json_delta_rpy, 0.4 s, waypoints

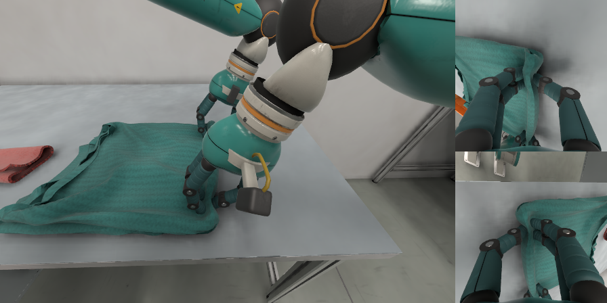R 305 95 182, -16 41 -90, -31 84 44, 3, tips 0 -13 145, 12 6 147, -12 7 147. L 489 161 182, -16 40 -90, 32 -85 -43, 5, tips 0 9 145, 12 -14 147, -12 -11 147. Base. Head 17 40. Camera 189 25 392, 73 23 -64, 29 -96 0

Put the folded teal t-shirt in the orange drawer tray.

{"right": {"position": {"x": -0.7, "y": 3.4, "z": 17.9}, "rotation": {"roll": -0.4, "pitch": -0.1, "yaw": 0.0}, "grip": 0.00, "thumb": {"thumb_x": 0.0, "thumb_y": 27.1, "thumb_z": -15.5}, "index": {"index_x": 0.0, "index_y": -21.7, "index_z": -11.7}, "middle": {"middle_x": 0.0, "middle_y": -23.2, "middle_z": -11.9}}, "left": {"position": {"x": 0.2, "y": 4.0, "z": 16.5}, "rotation": {"roll": -0.4, "pitch": -0.1, "yaw": 0.0}, "grip": 0.00, "thumb": {"thumb_x": 0.0, "thumb_y": -24.9, "thumb_z": -15.2}, "index": {"index_x": 0.0, "index_y": 22.2, "index_z": -10.2}, "middle": {"middle_x": 0.0, "middle_y": 22.8, "middle_z": -10.9}}, "head": {"pan": 0.0, "tilt": -0.1}}
